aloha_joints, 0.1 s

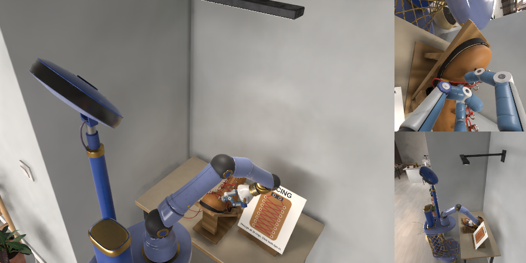R joints 31 44 3 87 21 95 -115, 419 -82 1016, -42 67 -62, 31 74 59, 25, tips 0 27 99, 15 9 133, -15 9 133. Torso joints 582. Base. Camera -517 -618 2174, 65 50 -57, 62 -79 2
[0.533, 0.772, 0.060, 1.524, 0.373, 1.664, -2.011, 0.18, 0.000, 0.027, 0.099, 0.015, 0.009, 0.133, -0.015, 0.009, 0.133, 0.582, 0.000, 0.000, 0.000]

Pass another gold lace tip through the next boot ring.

[0.519, 0.822, 0.066, 1.470, 0.352, 1.723, -2.004, 0.18, 0.000, 0.027, 0.098, 0.016, 0.009, 0.133, -0.015, 0.009, 0.133, 0.582, 0.000, 0.000, 0.000]
